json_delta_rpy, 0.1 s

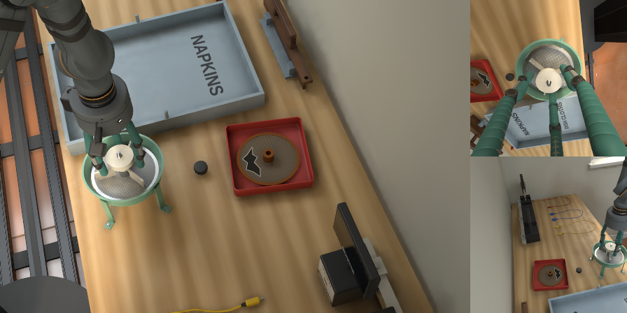R 390 73 139, 0 0 -100, -89 -45 0, 67. Camera 452 -657 1187, 12 53 -84, 96 -28 -4

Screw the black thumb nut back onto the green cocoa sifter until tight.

{"arm": {"position": {"x": 1.1, "y": -0.2, "z": 10.7}}}
